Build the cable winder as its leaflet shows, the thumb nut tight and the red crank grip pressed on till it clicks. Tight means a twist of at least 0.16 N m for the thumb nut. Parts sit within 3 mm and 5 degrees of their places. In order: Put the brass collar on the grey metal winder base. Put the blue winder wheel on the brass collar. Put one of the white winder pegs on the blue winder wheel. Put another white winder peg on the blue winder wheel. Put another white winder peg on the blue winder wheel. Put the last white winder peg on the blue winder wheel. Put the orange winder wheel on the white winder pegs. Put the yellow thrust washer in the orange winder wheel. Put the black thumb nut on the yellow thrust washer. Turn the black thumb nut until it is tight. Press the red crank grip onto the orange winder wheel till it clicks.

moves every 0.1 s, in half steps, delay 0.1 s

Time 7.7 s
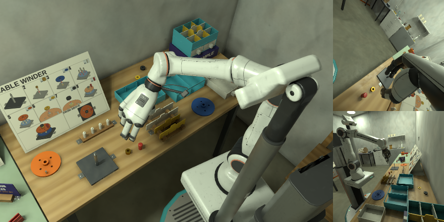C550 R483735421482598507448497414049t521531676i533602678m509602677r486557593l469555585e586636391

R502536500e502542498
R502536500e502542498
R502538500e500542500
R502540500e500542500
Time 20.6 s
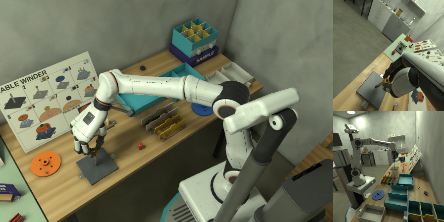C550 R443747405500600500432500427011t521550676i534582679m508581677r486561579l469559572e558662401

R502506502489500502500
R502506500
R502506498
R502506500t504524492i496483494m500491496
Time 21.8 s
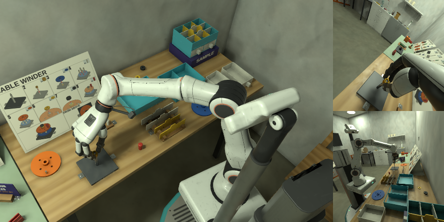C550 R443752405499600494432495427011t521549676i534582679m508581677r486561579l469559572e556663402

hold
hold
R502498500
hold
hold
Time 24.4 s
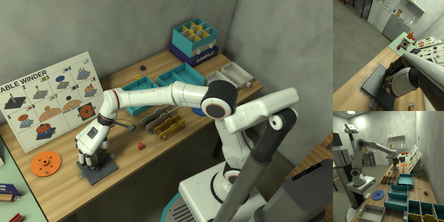C550 R443772405499600494431495427011t520549676i534582679m508582677r486561579l469559572e550665404

hold
Rt500498500i500502500m500502500
Rt500498500i500502500m500502500
Rt500497500i500503500m500503500
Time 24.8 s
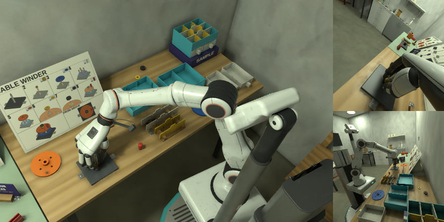C550 R443772405499600494431495427015t520548677i535584679m508584678r486561579l469559572e550665404

Rt501495500i499505499m500505500r500497504l500499502
Rt502495500r500497509l501497508
Rt502495500i500502499m501502500r500497509l501498505
Rr500499503
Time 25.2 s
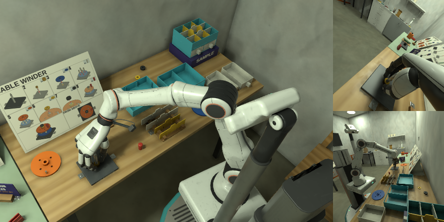C550 R443772405499600494431495427023t521544676i534589678m508589678r486558584l469557576e550665404

R502496500t501497501r500500503l501498504
R502492500r500500503
R502480500
R502464500t500502500r500500503l500500502
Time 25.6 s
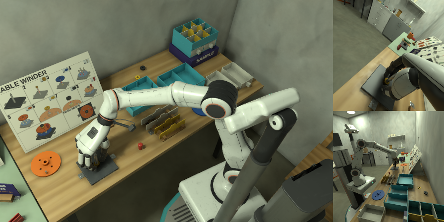C550 R443771405499600494431495427027t522541677i534589677m509589678r486557591l470554582e551665404

R502446500t499503500i499500501l500501502
R502434500
R502428500
R502430500
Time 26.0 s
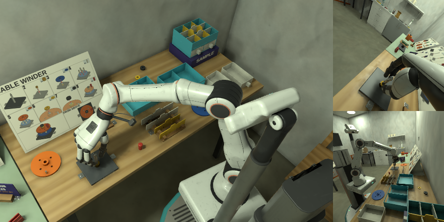C550 R443759405499600494431495427025t521543677i533590678m509589678r486557593l470555584e555663403

R502444500
R502462498
R502480500
hold
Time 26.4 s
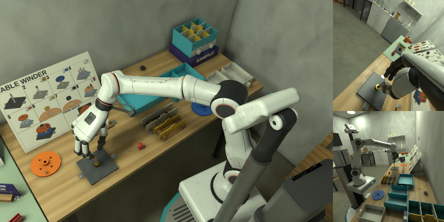C550 R443748405499600494432495427024t521543677i533590678m509589678r486557593l470555584e557662402

hold
hold
R502498498t500498501i500504501m500499499
Rt500485503i499519504m499489491
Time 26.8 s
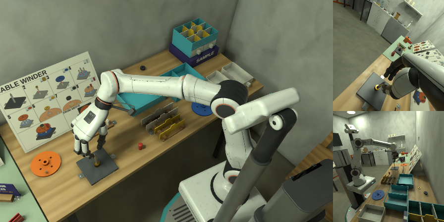C550 R443748405499600494432495427025t521543677i533590679m509589677r486557593l470555584e557662402

Rt500464503i495537503m498474465
Rt500453499i490548497m499475443
Rt500460496i491537494m501491449
Rt501476495i494519495m501499473
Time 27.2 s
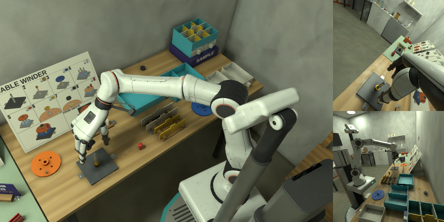C550 R443748405499600494432495427086t521495678i524643678m508561619r486557593l470555584e557662402

Rt500490497m501498490
Rm500499493
Rt500503501
R506496503502502500500t500510502i499495502
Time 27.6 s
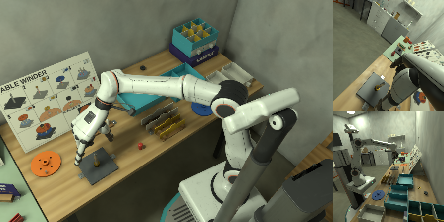C550 R443748405499600494432495427098t521485675i522648676m508561607r486557593l470555584e557662402

R511490506501504504500t500515501i499489502
R524484513502506509500t500512500i500490501
R541482522506508513500t500509499i500491499
R556482535509512518500t500510500i500494499
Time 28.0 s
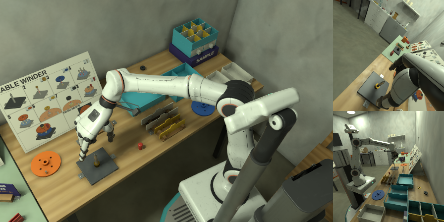C550 R446746407495600496429493430076t521501677i521635679m508562605r486557593l470555584e561661401

R571484544510516522500t500513500i500492499
R580488552512518521500t500513500i500488500
R584494561513518519500t500510500i500489500
R579498566510518514500t500508496i500488500
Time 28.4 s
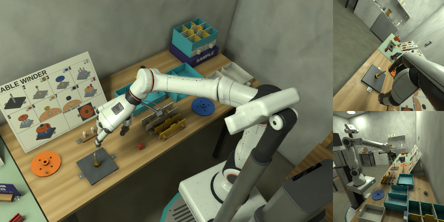C550 R462743421476597506422485439053t521517677i521621678m508562605r486557593l470555584e586656391

R573500573506520509500t500509489i500488493
R566500580506520503500t501510483i500488486
R559500585504520499500t500505489i502489480
R556500588503520496500t501504490i502490486
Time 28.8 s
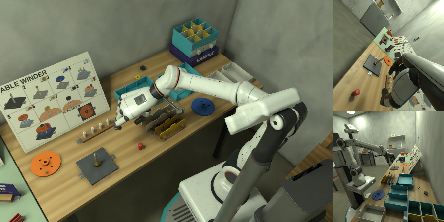C550 R475743436472595513415482450033t522529662i522605667m508562605r486557593l470555584e593657385

R557500586503518496500t501507494i501497494
R559500587503518494500t501505495i500497499
R563500585503518494500i500498500
R566500582503518496500
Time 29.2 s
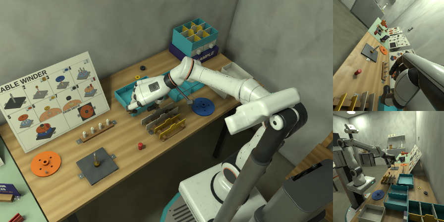C550 R488743456475595518409483462024t523535655i524598657m508561605r486557593l470555584e592657383

R571500577503518496500t500501500
R575500576503518494500
R576498572503516494500
R579500568501516496500
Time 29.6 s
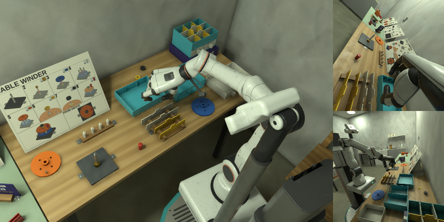C550 R503743473478595522405484475022t523535654i524597657m508561605r486557593l470555584e590657383

R583502565501518496500
R584508559501518494500
R586514551501516494500
R585524545497516493500
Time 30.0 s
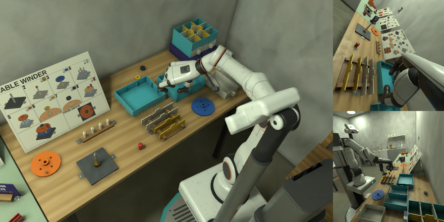C550 R524744489483595525402485488022t523536654i524597657m508561605r486557593l470555584e588656385

R583536536493518493500
R582546528487518491500
R583554522481518490500
R580558517476516489500
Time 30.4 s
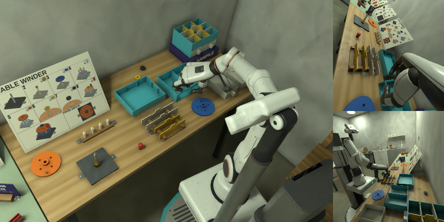C550 R542754495490598518401489502022t523536654i524597657m508561605r486557593l470555584e587656392

R577560513471516490500
R569558511473516491500
R558556507475514491500
R542546504481510492500
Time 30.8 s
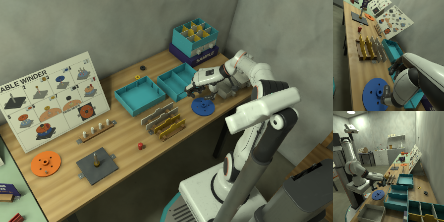C550 R556766497495600501401495514022t523536654i524597657m508561605r486557593l470555584e587657402

R528536501487506495500
R518526499
R508516500498500498500
hold
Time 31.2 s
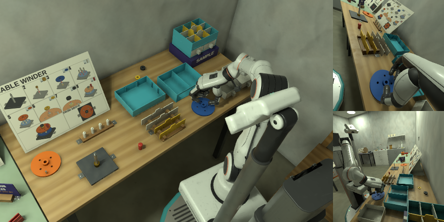C550 R562773497498600493402499518022t523536654i524597657m508561605r486557593l470555584e589659411

R500500500
hold
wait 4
R498498498
hold
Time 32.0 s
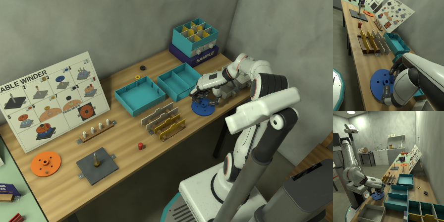C550 R562774497498600493402500518022t523536654i524597657m508561605r486557593l470555584e589659411

hold
R500500500
R500502500
R502506502500502500500
R502508502
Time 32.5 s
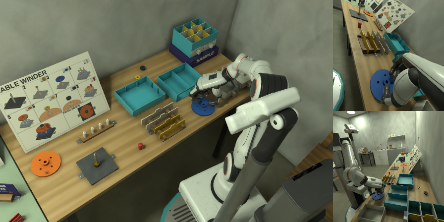C550 R562774497498600493402500518022t523536654i524597657m508561605r486557593l470555584e589659411

R500508500
R500508498
R500510498
R500510498
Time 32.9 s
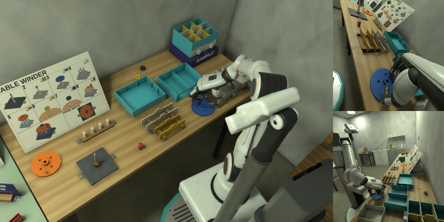C550 R562776497498600493402500519022t523536654i524597657m508561605r486557593l470555584e589659412

R500510498
R500508500
R500508500
R500510498
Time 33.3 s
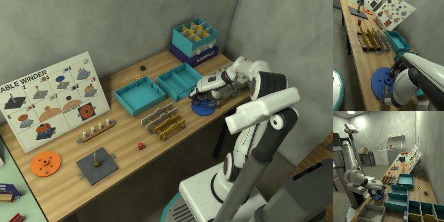C550 R562778497498600493402500519022t523536654i524597657m508561605r486557593l470555584e589659414

R500510498
R500498498
hold
hold
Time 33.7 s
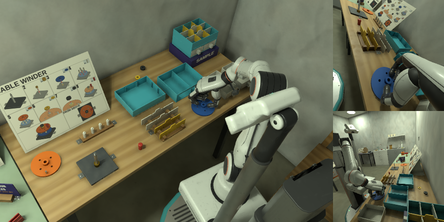C550 R562779497498600493402500519022t523536654i524597657m508561605r486557593l470555584e589659414

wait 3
Rt501504500i501496500
Rt501505500i501495500
Ri501495500
Ri500495500
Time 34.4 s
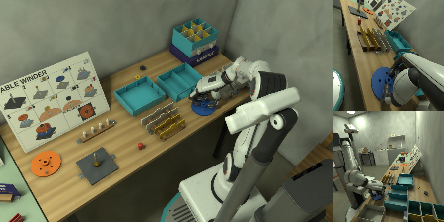C550 R562779497498600493402500519016t524540654i525593656m508561605r486557593l470555584e589659414

Rt500502500i500495500
Rt500502500i500495500
Rt500503500i500495500
Rt500503500i500495500
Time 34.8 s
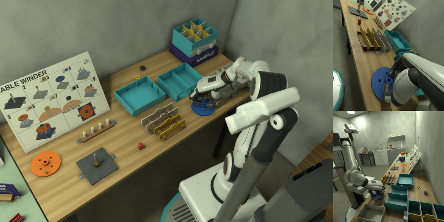C550 R562779497498600493402500519010t524542655i525588657m508561605r486557593l470555584e589659414

Rt500498500i501495500
Rt500499500i500499500
Rt501505498i501496497m500501499r500500499l500500499
Rt501510497i501492496m501500496r500500496l501501496
Rt501512496i502490495m501500495
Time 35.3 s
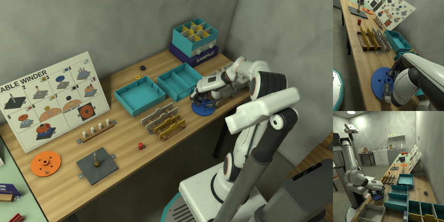C550 R562779497498600493402500519008t525544654i526585656m509562603r486557592l470556583e589660414

Rt501510496m500500495r500500496l501501496
Rt501511496i502489495m500500495r500500496l501501497
R500494498m500500496r500500496l501501497
R500490498m500500496r500501496l500501497
